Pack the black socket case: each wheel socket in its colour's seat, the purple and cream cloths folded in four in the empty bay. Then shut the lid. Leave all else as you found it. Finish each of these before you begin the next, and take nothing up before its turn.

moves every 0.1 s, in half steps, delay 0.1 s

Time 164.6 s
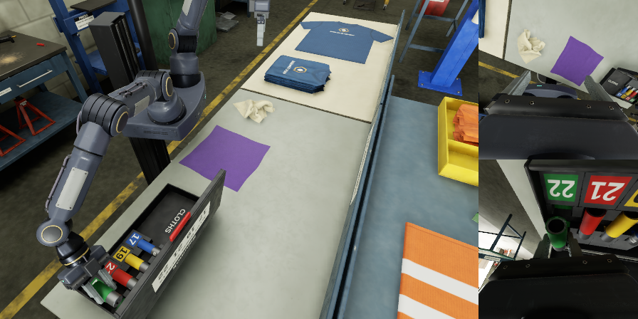C546 R408697307542580457543524587033e412604389 L519598492500600500488500401110e468558550

R499496504501502498500
hold
hold
R498494501
hold
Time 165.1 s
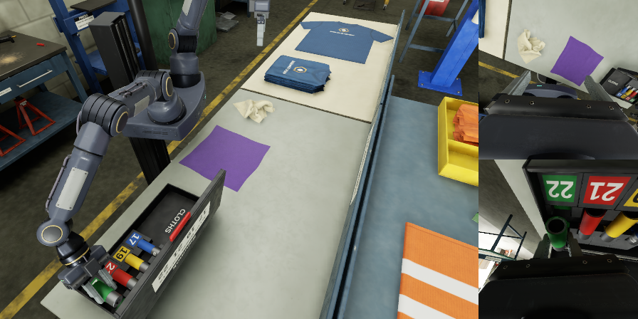C546 R408697307542580457544524587033e412604389 L519598492500600500488500401110e468558550

R499496502
R501502502497498495500
R504504501494498492500
R504506501493500490500
R504506501495500490500e493516496
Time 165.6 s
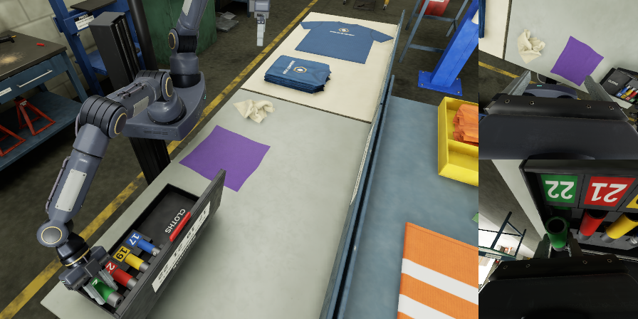C546 R408698307545577455544524586033e411606389 L519598492500600500488500401110e468558550

R499512502498500493500
R497516503
R494514505
R492508506
R494506505501500502500
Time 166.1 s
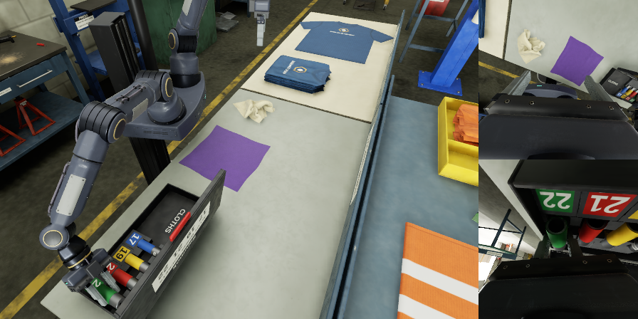C546 R408703307548575454545524586033e409609388 L519598492500600500488500401110e469558550

R497510503502500507500
R502514501504500509500
R502516501505500510510
R500508500502500507504
hold
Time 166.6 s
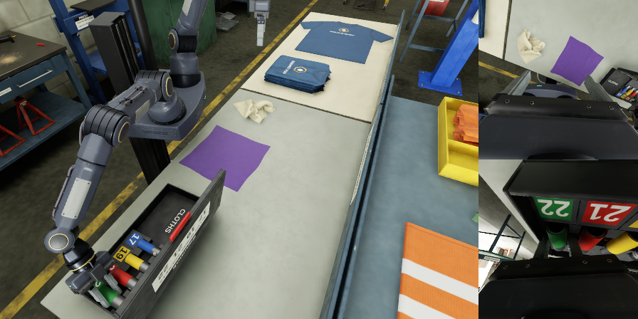C546 R408707307543579457544524587033e411611387 L519598492500600500488500401110e468558550

hold
hold
hold
hold
R498498501
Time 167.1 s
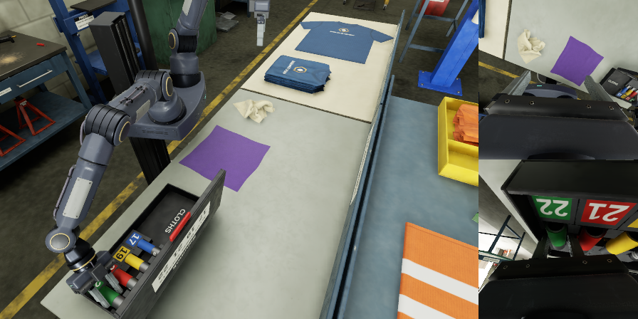C546 R409707307543580457543524587036e412611387 L519598492500600500488500401110e469558550

hold
R498498501500500500500
R499498504
hold
hold
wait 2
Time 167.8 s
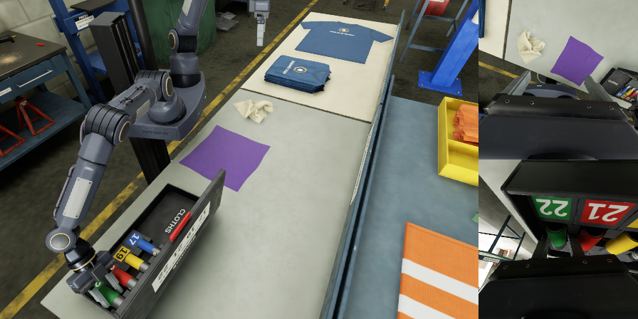C546 R408707307542580457543524587037e412611387 L519598492500600500488500401110e468558550

hold
R501500504
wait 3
R498480506 L502510513500506500500
R496456507500500500503 L509522526500514500500
R498432514499498502500 L514532539498522499500
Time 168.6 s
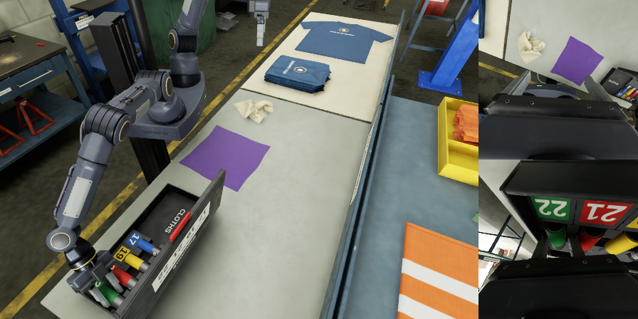C546 R409706308542580457543524587037e412610388 L519599493500600500486500401110e469558551

R503422524501494502511 L516540544498530499500
R518428547504486507500 L516542544501534498500
R533440572507480512518 L515544542501536498500
R545458588511478513500 L514544544498536499500
R550470600513476514508 L515548548498538499500
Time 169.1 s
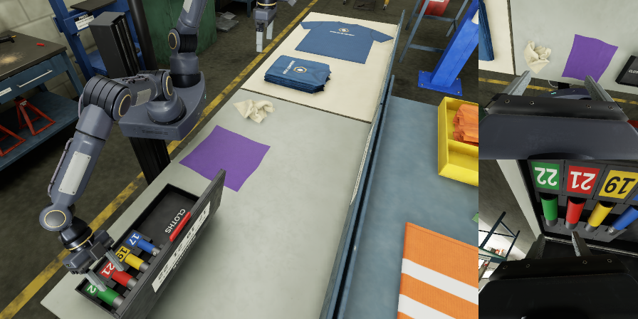C546 R412689317542583462534524591055e417592394 L523610503501600500460500408110e469556560

R554480603513476514500 L515548550498536499500
R552486602513478514508 L513548549501536498500
R554490603513478514500 L513550549501536498500
R552490600511476513507 L513554549498536499500
R555490603511474512500 L514556554498536499500
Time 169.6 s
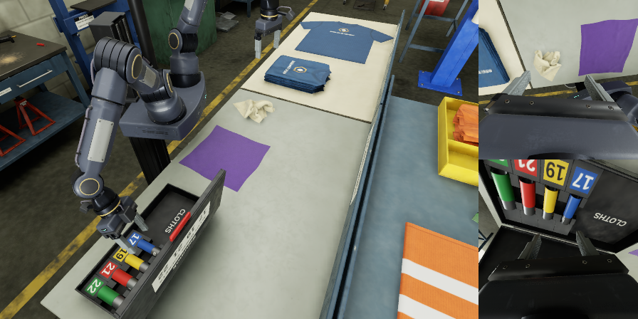C546 R426683343536591479512517598071e426575407 L528623515501600499432500427110e470556569

R555490603511474512508 L512558558499536498500
R556490602511474512500 L511560557499538498500
R556490602512472510508 L512562560499538498500
R557490600510472509500 L512562560499536498500
R557488598508470507507 L512564560499536496500
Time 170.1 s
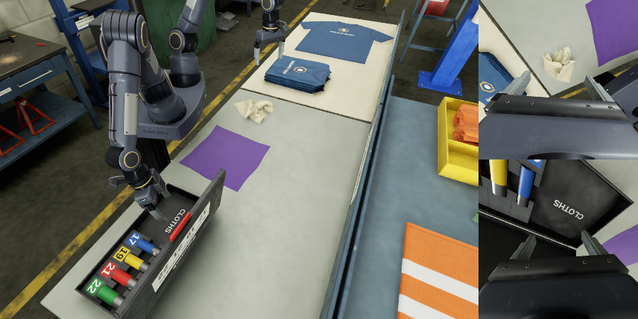C546 R441681370529596496487508599094e429563420 L532639529502600497411500454110e471557577

R558488596507468506500 L512564560499536496500
R560488596507468506507 L512564560501536498500
R562488595505466504500 L510564559501536498500
R563488591503466503500 L508562559499536496500
R563488591501464502500 L509560557499534496500
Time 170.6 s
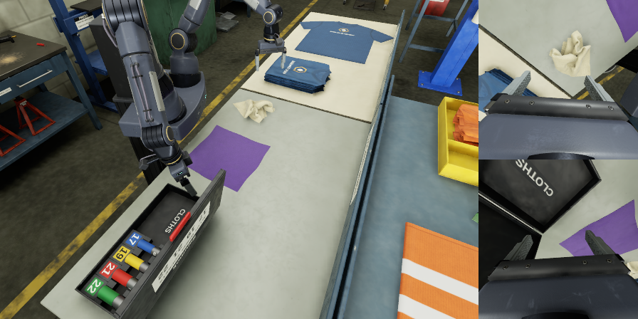C546 R458678395523597509459501591108e428557430 L535657545503600496401502486110e475561584

R564486589500464500500 L508554550499532496500
R566486590498462499500 L506546543501526498500
R565488585496464501500 L504530530501516498500
R567488584494462500500 L501516517
R569490586494462500500 L500504506500502500500
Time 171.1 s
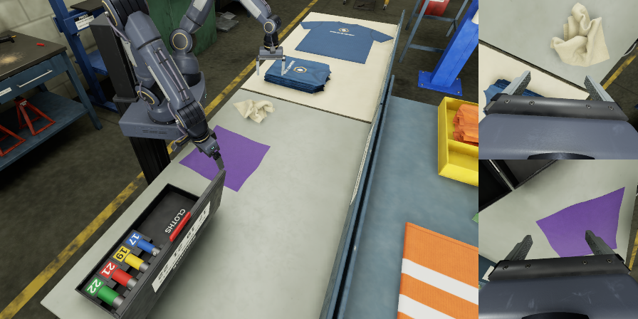C546 R475675418517598514431501573108e428554435 L538670557504600495401505511110e479565590

R571490585492464500500
R572490581492466500500 L498498499
R573490579492466500500
R571492579492468500500
R573492579491468502500
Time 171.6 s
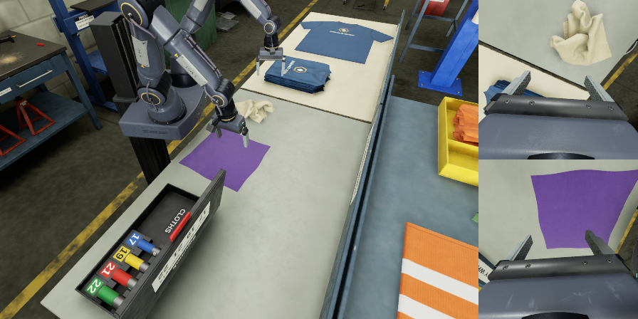C546 R495673440512599512411505546108e438555439 L538671558504600495401505512110e480565590

R575492578491470502500
R573492577491474502500
R573494577493478502500
R570494574495482503500
R564492568496486501500
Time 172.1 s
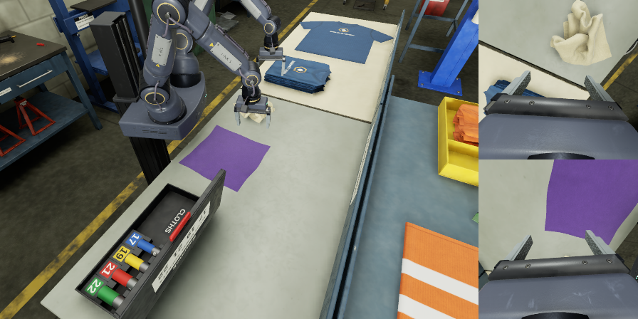C546 R515671461507600506402506521108e456558449 L538671558504600495401505512110e480565590

R550492556498488501500
R533496537500492500500
R518498518
R505498506
hold
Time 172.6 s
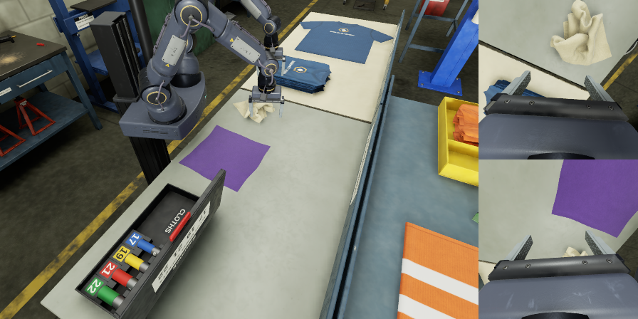C546 R527670474505600505401505512108e465562456 L538671558504600495401505512110e480565590

hold
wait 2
R497500497
R497500495
R497498495 L496498501
hold
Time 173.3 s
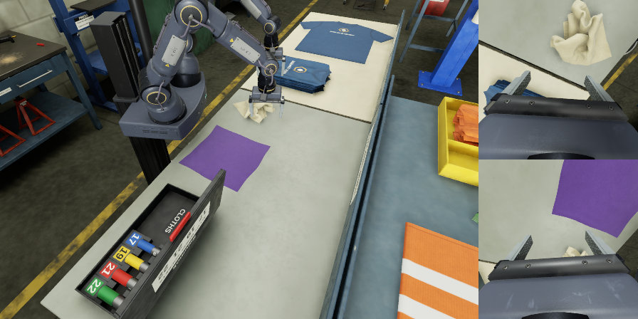C546 R527671473505600505401505512108e465562456 L538671558504600495401505512110e480565590

L498498499
hold
B498499498
B491493488
B480484472
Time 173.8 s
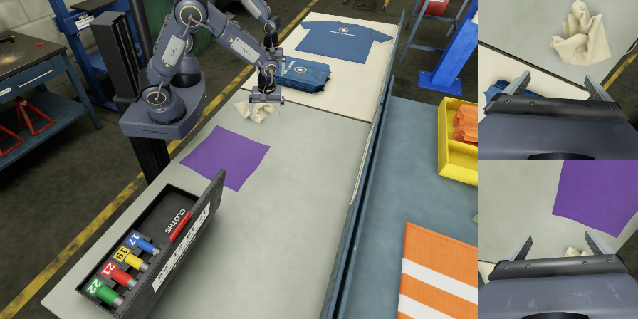C546 R527670473505600505401505513108e465561456 L538671557504600494401504512110e479565590

R493498496500500500500 B468474456
B459468444
B454465438
B453465436
B455466438
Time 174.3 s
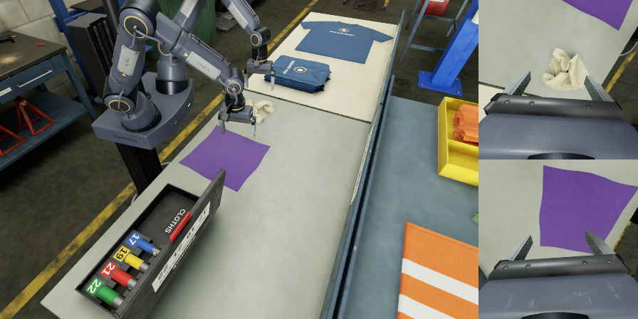C546 R494670440506600503405505531108e434561438 L520670521503600494405505530110e470565568

B460469444
B468476456
B480484471
B492494488
L505502506
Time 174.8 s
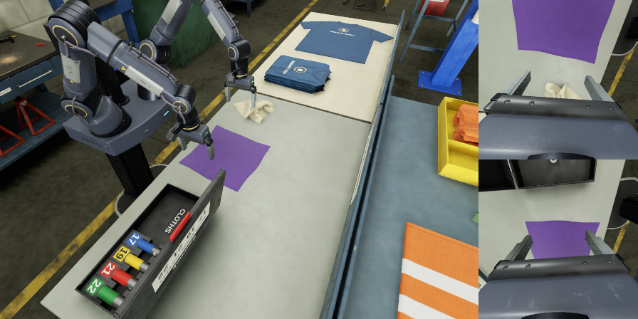C546 R461670418507600503411505545108e399562424 L500670494502600494411505545110e458565545

hold
hold
hold
hold
hold
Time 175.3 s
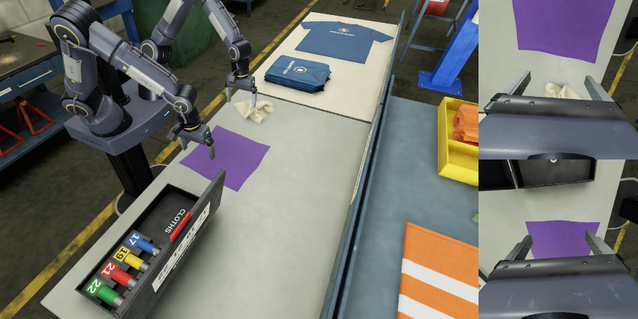C546 R462670419506600502411505545108e398562424 L501671494502600494411505545110e457565545

R499502502500500500494 L498502499500500500492
R502516509 L497516495
R506536516499502502477 L495536488502502501475
R511562528498504506500 L496562478504504501500
R515582535498506506463 L496580472506506502467
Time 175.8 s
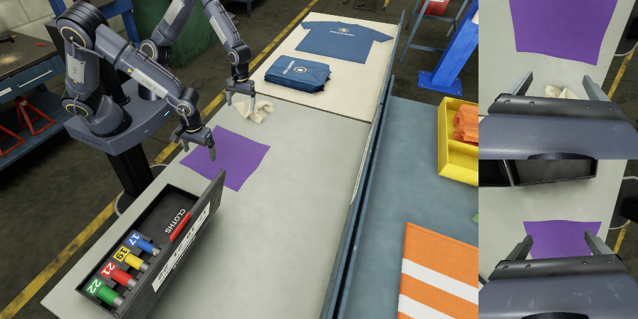C546 R463676421505600502411504546098e401563424 L500676493501600494411504546095e459567543

R516590540496506505500 L494590469508506502500
R514584537497506503484 L494584471506506500488
R510566532499506504500 L494566477504506499500
R507544521 L496542486
R503520511 L496520493
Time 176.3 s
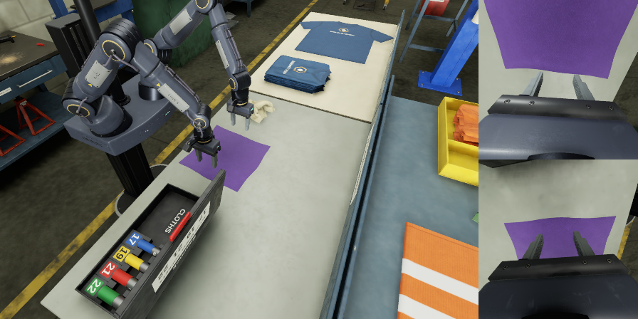C546 R467697430500600500414500551061e419575431 L500697485500600500414500551061e470578529

L497506497500500500500
hold
hold
hold
R498518499500500500494 L498516501500500500494
R498538499500500500486 L498538501500500500485
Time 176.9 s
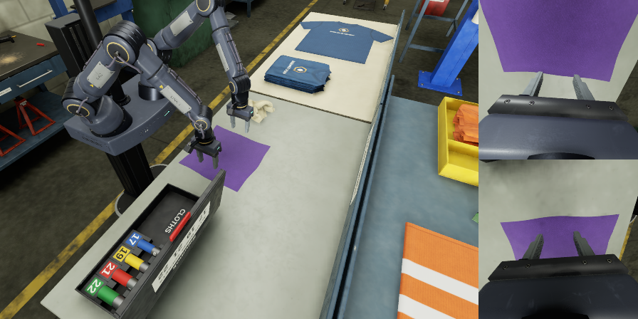C546 R468698431500600500414500551061e421576432 L499699485500600500414500551061e471580527

R498556499 L500556500
R498560499 L500560500
R498548499 L498548501
R498532501498500499486 L496532501500500500489
R498514499 L498514499
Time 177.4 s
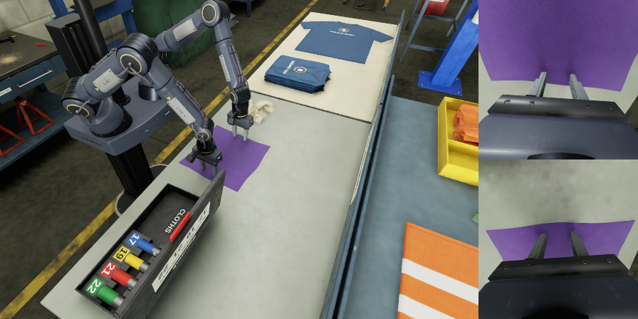C546 R468711431500600500414500551047e427585432 L500712485499600500414500551046e476588523

R500504500500500500489 L500504500501500498489
hold
R498504501500500500490 L498504501500500500490
hold
R498504501500500500493 L498504501499500502492
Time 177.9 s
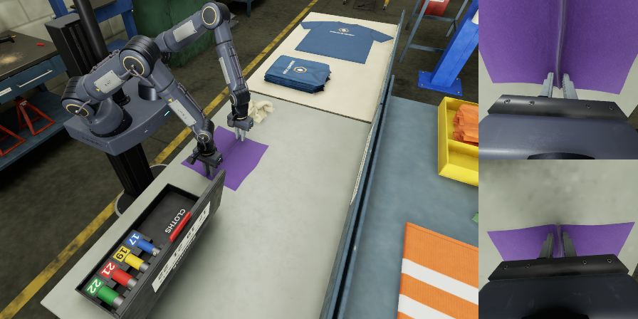C546 R468713431500600500414500551015e429586432 L500713485501600500414501551015e476589522

R498504501500500500493 L498504501499500502492
R498504501500500500495 L496504501500500500495
hold
hold
hold
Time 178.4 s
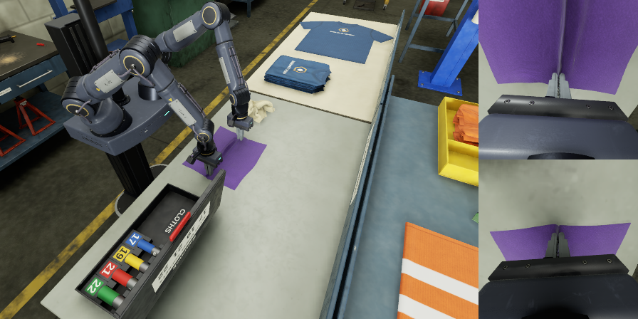C546 R468713431500600499414500551002e429586433 L500713485501600500414501551002e476589522

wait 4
R498484501502500499500 L498484501498500501500
R502462501505498497500e478478477 L499464498495500503500
R516436494506498495500 L510436493493498502500
R529420486504498495500 L523418484494498500500
R548416478500498494500 L542414477497498497500
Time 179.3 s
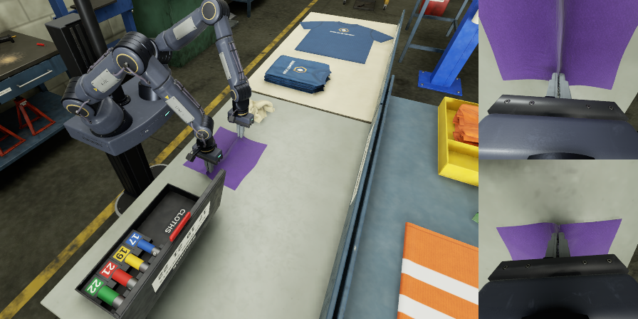C546 R469706430502600502414501550002e424582429 L501706484499600497414501550002e475586526

R559422469497498495500 L552422471497498495500
R568422466495498494500 L561424468498498493500
R569428464495496494500 L563428468498496493500
R573430465493496494500 L566430465498496491500
R576434462493496494500 L569434464498496491500
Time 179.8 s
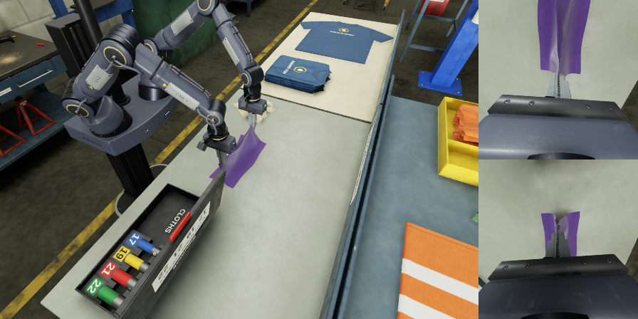C546 R485685422507600500413506548002e420577428 L515685477504600494413506548002e472581529

R581440459492498493500 L574438461499496489500
R574452461492498493500 L568450466501496490500
R530496484491498502500 L525496486506496493500
R481538507491498508500 L478540510511496497500
R444556529492500506500e498490514 L441556531511498499500
